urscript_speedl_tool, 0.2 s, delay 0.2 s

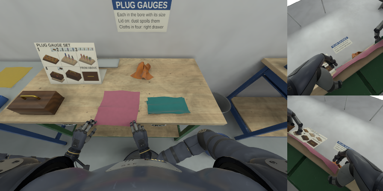R -60 601 188, -30 50 81, -18 -87 46, 47, tips 15 16 124, 24 78 125, 6 77 125, -10 41 66, -22 39 60. L -304 589 189, 25 50 83, -14 87 -47, 47, tips 15 -16 124, 24 -78 125, 6 -78 125, -10 -40 66, -22 -39 60. Base. Head 0 54. Camera 1493, 0 81 58, 100 0 0

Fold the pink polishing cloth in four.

speedl(in_tool([0.002, 0.022, 0.041, 0.00, 0.00, 0.00]), a=5) # right
rq_move(131) # right
set_thumb([0.000, 0.000, 0.000]) # right
set_index([0.000, 0.000, 0.000]) # right
set_middle([0.000, 0.000, 0.000]) # right
set_ring([0.000, 0.000, 0.000]) # right
set_little([0.000, 0.000, 0.000]) # right
speedl(in_tool([-0.001, -0.022, 0.042, 0.00, 0.00, 0.00]), a=5) # left
rq_move(130) # left
set_thumb([0.000, 0.000, 0.000]) # left
set_index([0.000, 0.000, 0.000]) # left
set_middle([0.000, 0.000, 0.000]) # left
set_ring([0.000, 0.000, 0.000]) # left
set_little([0.000, 0.000, 0.000]) # left
set_base([0.000, 0.000, 0.00])
set_head([0.00, 0.00])
